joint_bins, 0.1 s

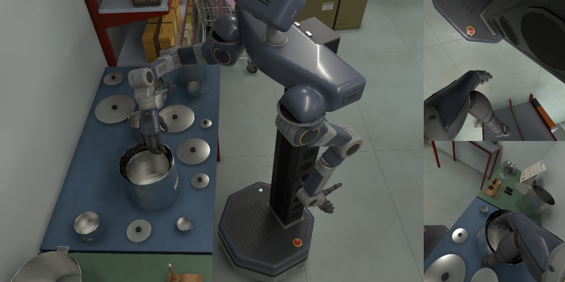R joints 54 64 -72 107 86 -83 -8, 407 -121 1064, -22 4 -97, 50 86 -8, 85, tips 15 -3 125, 21 97 126, 4 97 125, -13 98 122, -27 94 107. L joints 0 -42 0 59 0 -59 0, -210 193 646, -98 0 -19, -19 0 98, 96, tips 15 21 118, 21 -115 119, 4 -115 120, -13 -116 117, -28 -113 96. Torso joints 665. Base. Camera 561 735 2051, -24 -59 -77, -89 44 -7

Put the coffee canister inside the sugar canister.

127 128 128 127 128 128 127 226 128 128 128 128 128 128 128 128 128 128 128 128 128 128 128 128 128 128 128 128 127 128 255 128 128 128 128 128 128 128 128 128 128 128 128 128 128 128 128 109 139 117
